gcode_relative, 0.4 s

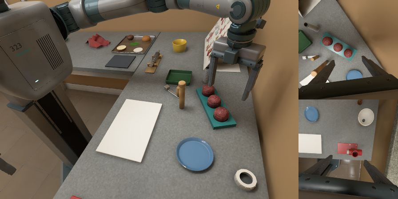R 462 -408 1182, 0 0 -100, 0 -100 0, 128. L 787 154 1026, 0 0 -100, 92 -39 0, 110. Base. Camera 760 -346 1420, -37 64 -67, 91 40 -12

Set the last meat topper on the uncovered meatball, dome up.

T2 G91 G1 X0.7 Y-0.6 Z3.1
